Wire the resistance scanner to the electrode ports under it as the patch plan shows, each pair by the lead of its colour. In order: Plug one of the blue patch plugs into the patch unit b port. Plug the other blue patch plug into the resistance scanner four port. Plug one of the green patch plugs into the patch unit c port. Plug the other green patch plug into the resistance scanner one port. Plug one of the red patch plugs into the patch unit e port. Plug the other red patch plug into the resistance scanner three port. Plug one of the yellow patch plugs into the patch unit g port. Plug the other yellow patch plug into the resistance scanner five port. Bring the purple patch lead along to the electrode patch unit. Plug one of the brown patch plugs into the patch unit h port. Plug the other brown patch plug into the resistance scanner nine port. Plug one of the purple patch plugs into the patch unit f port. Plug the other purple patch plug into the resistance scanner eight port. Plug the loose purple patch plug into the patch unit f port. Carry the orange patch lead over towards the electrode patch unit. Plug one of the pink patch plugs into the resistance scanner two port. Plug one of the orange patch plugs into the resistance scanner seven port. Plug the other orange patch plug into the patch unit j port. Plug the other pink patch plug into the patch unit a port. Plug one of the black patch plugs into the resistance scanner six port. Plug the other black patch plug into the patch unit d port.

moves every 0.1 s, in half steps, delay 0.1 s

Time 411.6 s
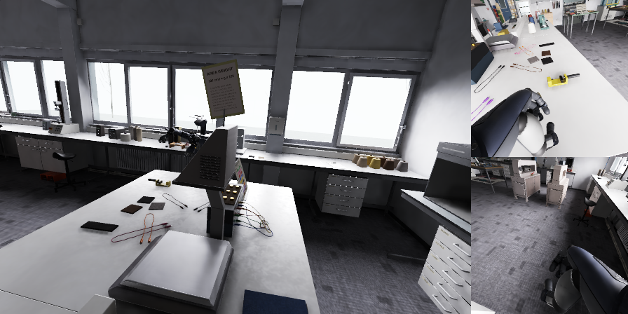C514 R265629884500588452402510519007t517532607i518563608m506543574r490540566l479539560e310608984 L379629744453588509502490600008t517469606i518437608m507456574r490460566l479461560e479609764

B561505577
B558505574
B555504569
B552504564
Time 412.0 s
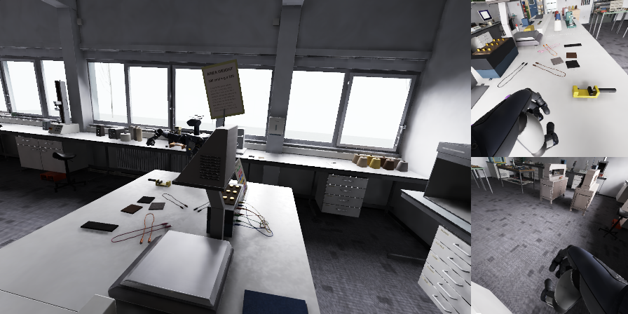C514 R251629830511588453401510495007t517532607i518563608m506543574r490540566l479539560e271607938 L395629721452588498478490597008t517469606i518437608m507456574r490460566l479461560e488609765

B548504560
B543503555
R502498503 B538503547
B533502541
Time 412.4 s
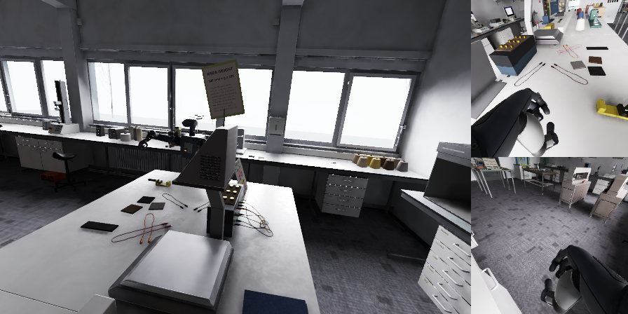C514 R249629788519588456403510477007t517532607i518563608m506543574r490540566l479539560e249607895 L411629707453588490461490592008t517469606i518437608m507456574r490460566l479461560e494609767

B528502534
L499498503 B522502525
B516501517
R500500506 L499498503 B510501509
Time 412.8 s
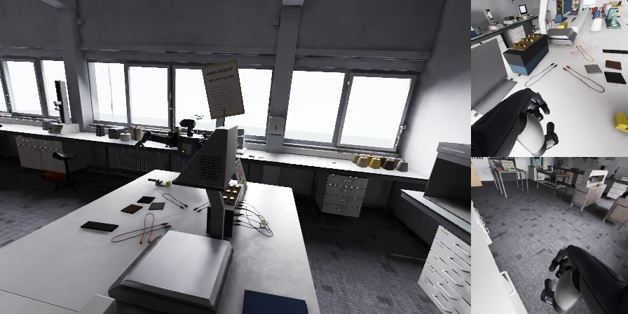C514 R252629764524588458406510467007t517532607i518563608m506543574r490540566l479539560e239608868 L421629700455588485452490587008t517469606i518437608m507456574r490460566l479461560e498609769

B505501505
L500498504
hold
R500498500
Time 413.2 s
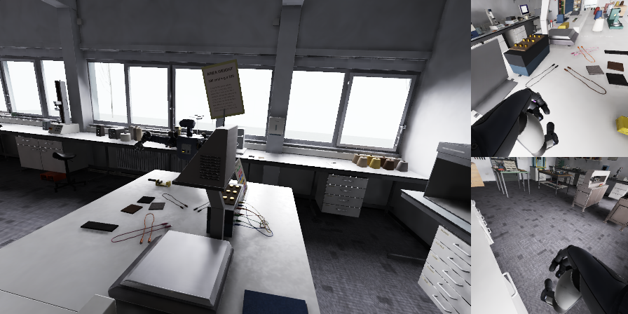C514 R252629762524588458406510466007t517532607i518563608m506543574r490540566l479539560e238608863 L421629699455588484451490587008t517469606i518437608m507456574r490460566l479461560e498609768

hold
hold
hold
hold
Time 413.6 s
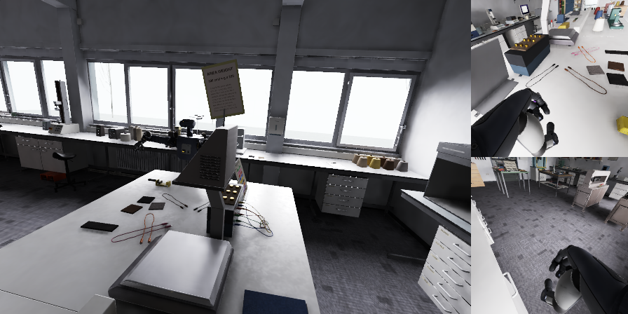C514 R252629761524588458407510466007t517532607i518563608m506543574r490540566l479539560e238608863 L422629699455588484451490586008t517469606i518437608m507456574r490460566l479461560e498609768

hold
hold
L485512482495512498500 B500500500
L469526462490524495500
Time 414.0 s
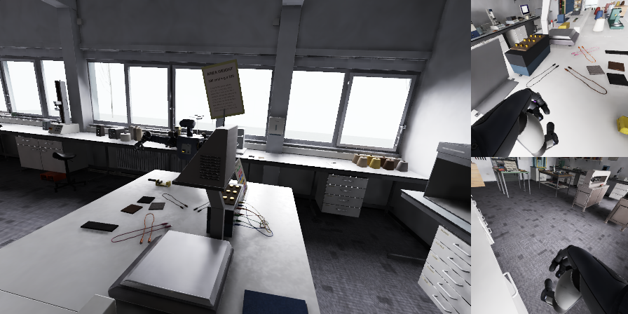C514 R252629761524588458407510466007t517532607i518563608m506543574r490540566l479539560e238608863 L422629699455588484451491587008t517469606i518437608m507456574r490460566l479461560e498609768

L450538439487530494500
L435546421488532496500
L425548412493528498500
L425548410497522499500e442462423
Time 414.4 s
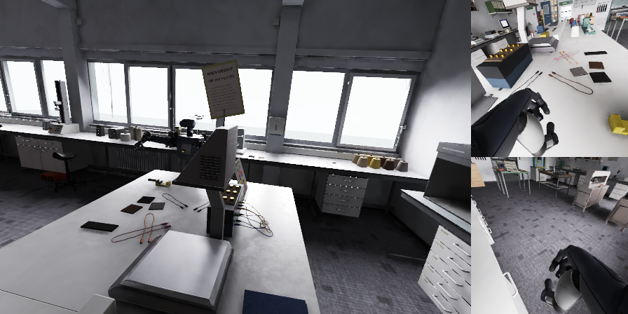C514 R252629761524588458407510466007t517532607i518563608m506543574r490540566l479539560e238608863 L410638685455588487472499596008t517469606i518437608m507456574r490460566l479461560e494605761

L425546412498520501500
L425544412498520501500
L425546412498520501500
L425546412498520501500
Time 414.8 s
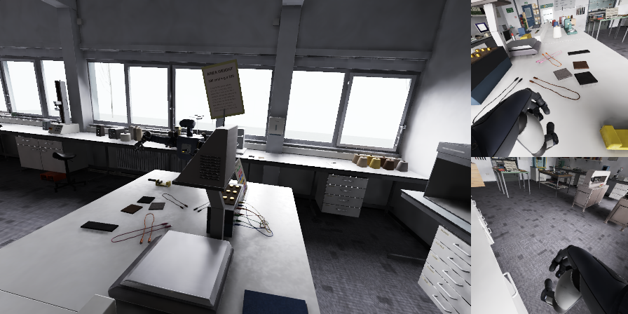C514 R252629761524588458407510466007t517532607i518563608m506543574r490540566l479539560e238608863 L393648666454588495488499599008t517469606i518437608m507456574r490460566l479461560e480598744

L427546410498520501500
L427548412498520501500
L432562418498526501500
L440574428498530501500
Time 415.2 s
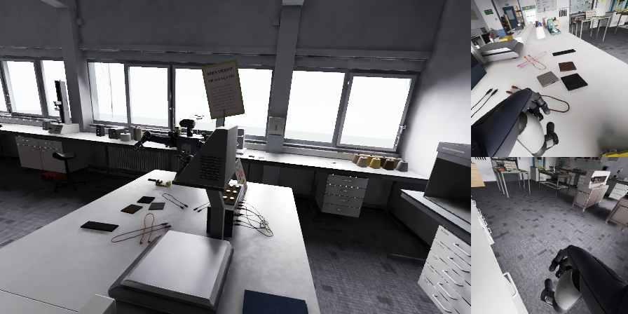C514 R252629761524588458407510466007t517532607i518563608m506543574r490540566l479539560e238608863 L377659648453588502504499600008t517469606i518437608m507456574r490460566l479461560e460601729

L456568444498526501500
L471554462498520501500
L487530481498512501500
hold
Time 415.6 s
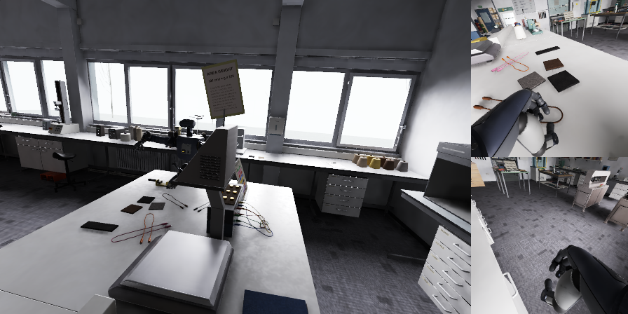C514 R252629761524588459407510466007t517532607i518563608m506543574r490540566l479539560e238608863 L368672637454588511523499597008t517469606i518437608m507456574r490460566l479461560e442615722

L500498500
hold
L497504499502500499500t500504500i499496499
L479526495509500497500t500505501
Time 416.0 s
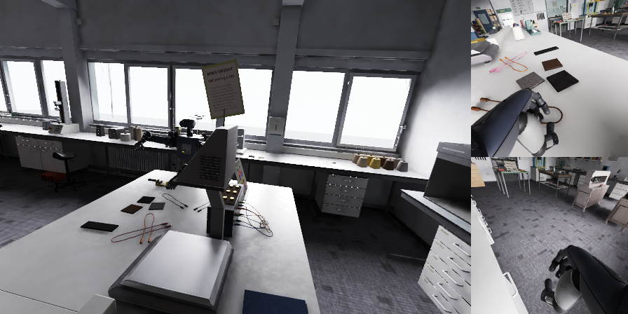C514 R252629761524588458407510466007t517532607i518563608m506543574r490540566l479539560e238608863 L368672637454588511523500597008t517469606i518437608m507456574r490460566l479461560e440617722

L463548492516498496500
L468552495512498498500i500499500
L489542498
L502528499
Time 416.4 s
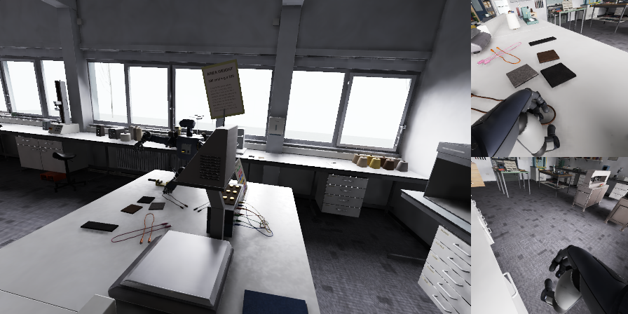C514 R252629761524588459407510466007t517532607i518563608m506543574r490540566l479539560e238608863 L362681636456588518522491597015t517474607i517433607m507456574r490460566l479461560e428622720

L504518501500500500500
L503512501
L498508501
hold
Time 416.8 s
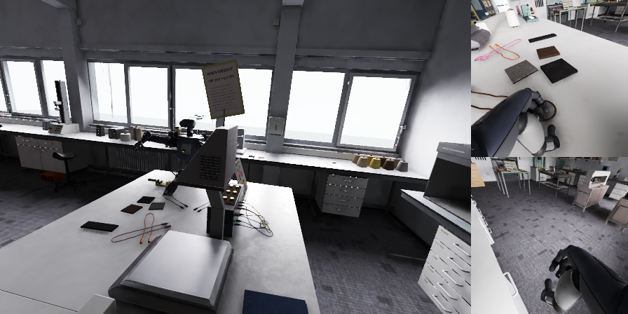C514 R252629761524588458407510466007t517532607i518563608m506543574r490540566l479539560e238608863 L363685636456588518522491597014t517474607i517433607m507456574r490460566l479461560e426625721

hold
Li499499501
hold
Li499498501
L502502506
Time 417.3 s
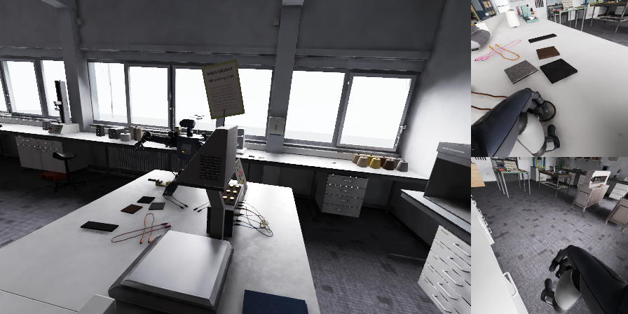C514 R252629761524588458407510466007t517532607i518563608m506543574r490540566l479539560e238608863 L363685636456588518522492597014t517474607i517433607m507456574r490460566l479461560e426625721

L507502514i499498502
L515504524
L523504534i500500501
L530506548502504499500
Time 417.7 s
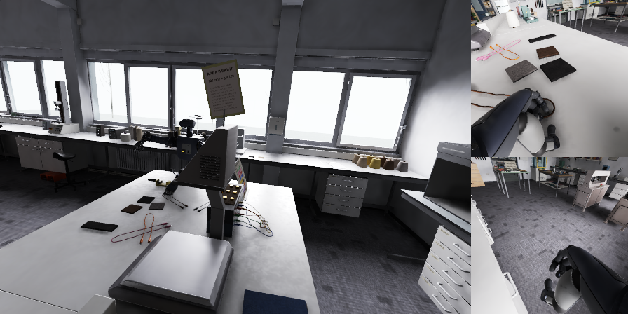C514 R252629761524588458407510466007t517532607i518563608m506543574r490540566l479539560e238608863 L364685639456588517522492597015t517474607i517431608m507456574r490460566l479461560e432624721

L534506558502506499500e575474513
L536506564503506501500i500501500
L537506565503506501500
L537506565502506499500
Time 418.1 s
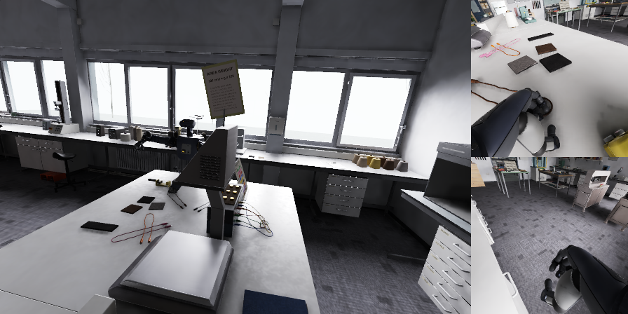C514 R252629761524588458407510466007t517532607i518563608m506543574r490540566l479539560e238608863 L371685650457588519526492596015t517474607i517432608m507456574r490460566l479461560e448618724

L537506565502506499500
L537506565502506499500
L539504565504506499500
L537504565504506501500r500499500
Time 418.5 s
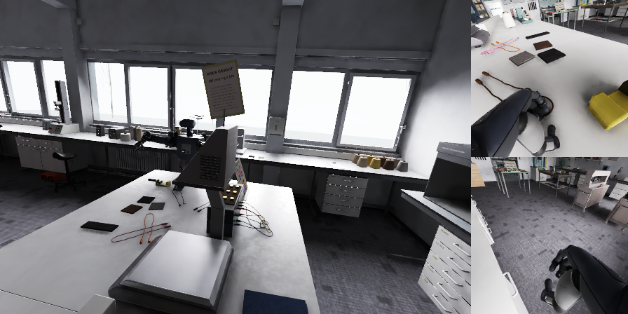C514 R252629761525588458407510466007t517532607i518563608m506543574r490540566l479539560e238608863 L378685664457588520529493595015t517474607i517432608m507456574r490460566l479461560e462615729

L537506565503506501500e553490534
L537506565502506499500
L537506565502506499500r501500500
L537506565502508499500i499501500
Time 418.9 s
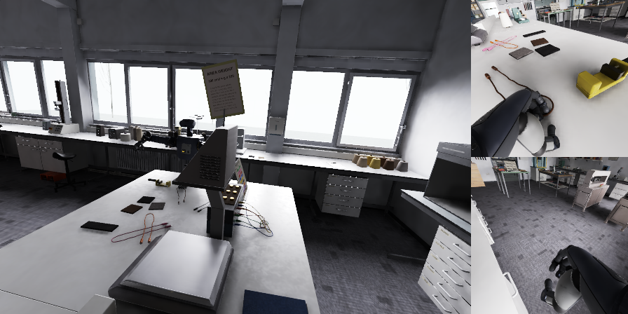C514 R252629761524588458407510466007t517532607i518563608m506543574r490540566l479539560e238608863 L386685677458588522533492594015t517474607i517432608m507456574r490459566l479460560e473613737

L537506565502508499500
L537506565504506499500
L539506565504506501500i499500501
L537506565503506501500
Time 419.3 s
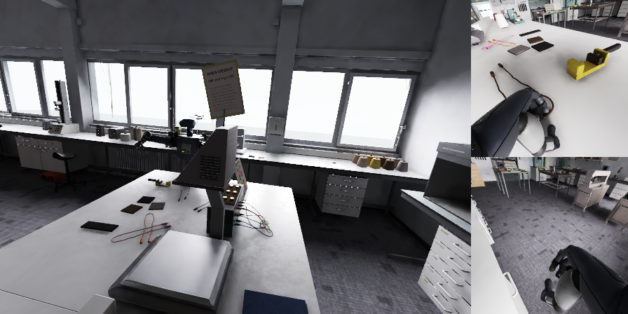C514 R252629761524588459407510466007t517532607i518563608m506543574r490540566l479539560e238608863 L394685691460588524538492592014t517474607i517433607m507456574r491459566l479460560e484613746

L537506565502506499500r499501500
L537506565504506499500
L537506565504506499500
L537506565502506499500
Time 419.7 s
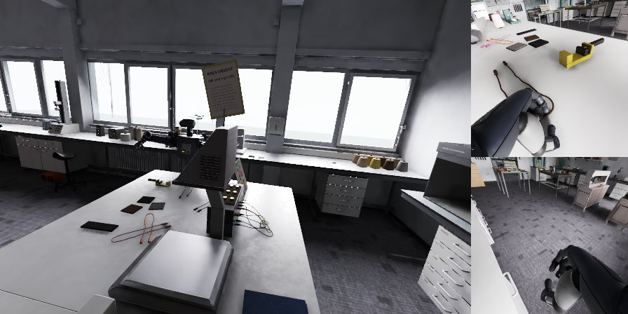C514 R252629761524588458407510466007t517532607i518563608m506543574r490540566l479539560e238608863 L401685704461588526542492590015t517474607i517433608m507456574r490460566l479461560e492614757

L537506567503506501500i499500500
L537506567504506501500
L537506565504506499500
L537506565502508499500e522504571
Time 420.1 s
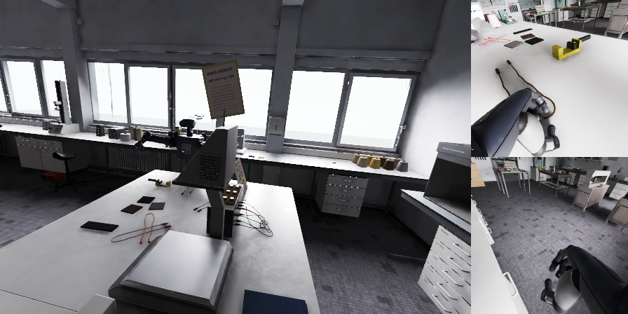C514 R252629761524588458407510466007t517532607i518563608m506543574r490540566l479539560e238608863 L409685718461588528546492589015t517474607i517433608m507456574r490460566l479461560e500614771

L534506564502506499500e520506572
L528506554502504499500e513504559
L521506539504504501500i499499501e509502542
L512506521
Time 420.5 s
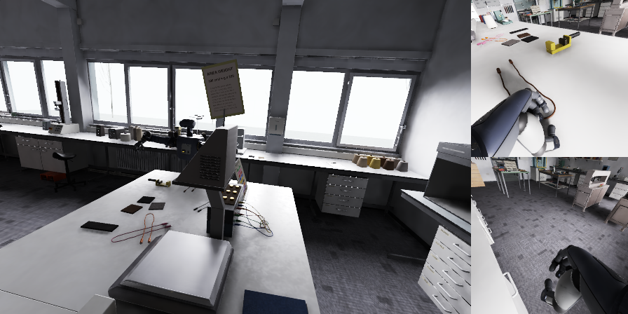C514 R252629761524588458407510466007t517532607i518563608m506543574r490540566l479539560e238608863 L416685730463588528549493587015t517474607i517433607m507456574r490460566l479461560e504614786

Lr501499500
L503506503502500499500
hold
L501500502
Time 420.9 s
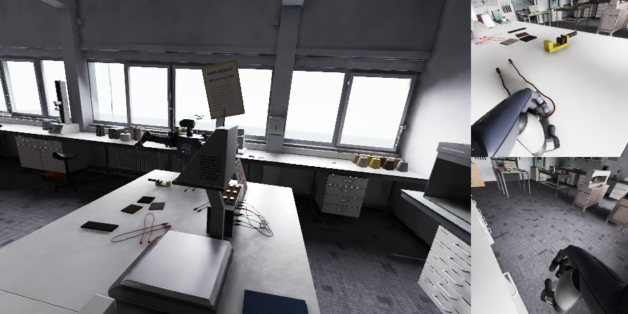C514 R252629761524588458407510466007t517532607i518563608m506543574r490540566l479539560e238608863 L417685732463588530550492586015t517474607i517432608m507456574r490460566l479461560e505615789

L497474491r500500499
L491442480i499501500
L489422483i500501499r499500500
L493422494
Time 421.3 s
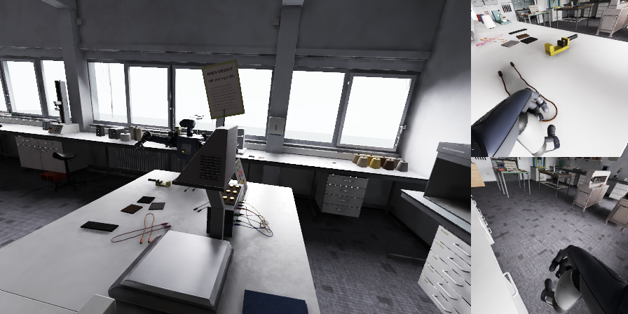C514 R252629761524588459407510466007t517532607i518563608m506543574r490540566l479539560e238608863 L417679730463588530550492586015t517474607i517432608m507456574r491459566l479460560e504615789

L497450499
L500484500
hold
hold
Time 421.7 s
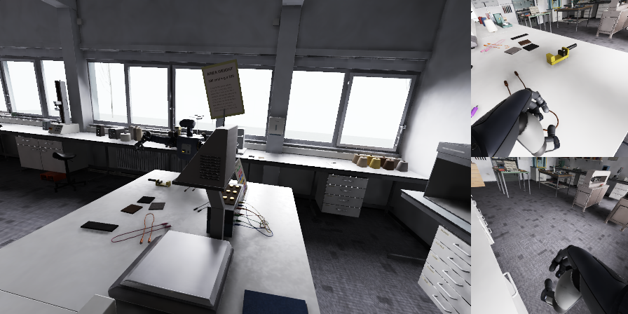C514 R252629761524588458407510466007t517532607i518563608m506543574r490540566l479539560e238608863 L416668730463588530550491586015t517474607i517433607m507456574r490459566l479460560e505615790

hold
hold
hold
L498500501
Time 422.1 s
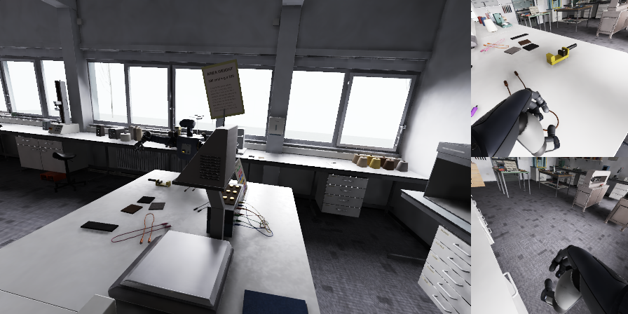C514 R252629761524588459407510466007t517532607i518563608m506543574r490540566l479539560e238608863 L416668730463588530550491586015t517474607i517433607m507456574r490459566l479460560e505615790

hold
hold
hold
L506488493496488501500t501496499i501504500
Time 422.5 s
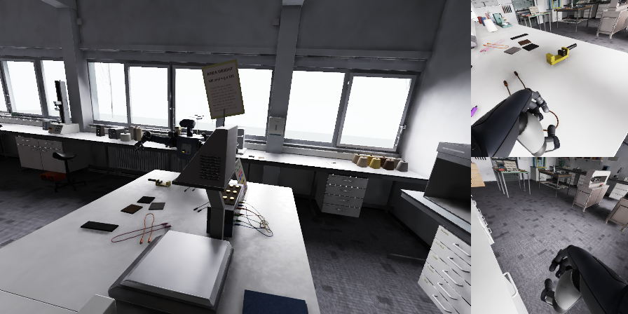C514 R252629761524588459407510466007t517532607i518563608m506543574r490540566l479539560e238608863 L415668730463588530550491586015t517474607i517433607m507456574r490459566l479460560e505615790

L513476484494476502500t501495499i501505500
L525464474491462503500e505510543
L535458462489452504500t500499499i500502499e503514544
L548470446492452503500t501494497i501506497m500500498r500500498l500500498e500508523
